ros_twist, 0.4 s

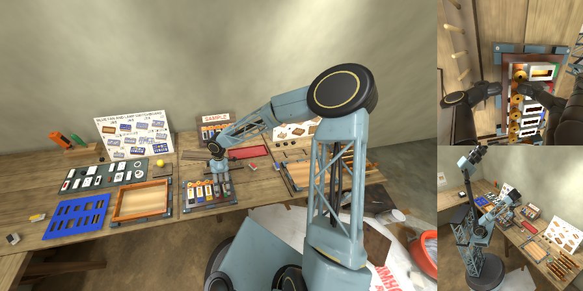R 319 469 55, -13 -12 -98, -69 -70 18, 25, tips 0 -26 157, 30 125 156, 0 23 160, -30 124 157. Base. Head 35 52. Camera 1 252 863, 50 35 -79, 58 -82 0

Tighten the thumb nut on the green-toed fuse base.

twist: {linear: {x: -0.049, y: -0.052, z: 0.009}, angular: {x: 0.00, y: 0.00, z: 0.00}}
gripper: {position: 0.027}
thumb: {thumb_x: 0.000, thumb_y: 0.000, thumb_z: 0.000}
index: {index_x: 0.000, index_y: 0.000, index_z: 0.000}
middle: {middle_x: 0.000, middle_y: 0.004, middle_z: 0.001}
ring: {ring_x: 0.000, ring_y: 0.000, ring_z: 0.000}
cmd_vel: {linear: {x: 0.000, y: 0.000}, angular: {z: 0.000}}
head: {pan: 0.00, tilt: 0.00}
